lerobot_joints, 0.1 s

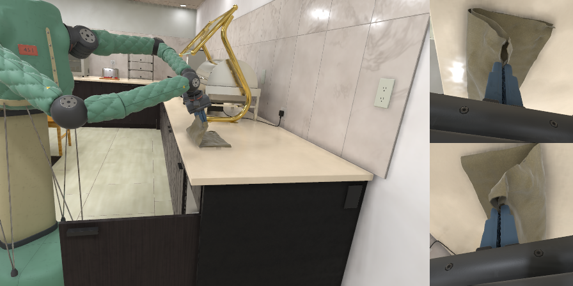R joints 59 -11 -67 75 50 -79 -66, 732 450 988, 16 42 -89, -62 -66 -42, 2. L joints 32 96 -50 122 74 -55 -11, 582 592 990, 32 -1 -95, 66 71 22, 2. Torso joints 765. Camera 1428 -616 1248, -49 83 -28, 85 53 8
{"right_j1.pos": 59.5, "right_j2.pos": -11.2, "right_j3.pos": -66.8, "right_j4.pos": 74.8, "right_j5.pos": 49.6, "right_j6.pos": -79.3, "right_j7.pos": -65.6, "right_grip.pos": 2, "left_j1.pos": 31.8, "left_j2.pos": 96.2, "left_j3.pos": -50.1, "left_j4.pos": 122.3, "left_j5.pos": 73.7, "left_j6.pos": -55.5, "left_j7.pos": -10.6, "left_grip.pos": 2, "t1.pos": 765.4}

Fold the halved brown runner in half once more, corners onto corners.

{"right_j1.pos": 59.4, "right_j2.pos": -13.1, "right_j3.pos": -67.0, "right_j4.pos": 70.1, "right_j5.pos": 47.9, "right_j6.pos": -74.1, "right_j7.pos": -67.9, "right_grip.pos": 3, "left_j1.pos": 31.5, "left_j2.pos": 94.0, "left_j3.pos": -49.7, "left_j4.pos": 118.1, "left_j5.pos": 73.0, "left_j6.pos": -55.2, "left_j7.pos": -13.4, "left_grip.pos": 2, "t1.pos": 765.4}
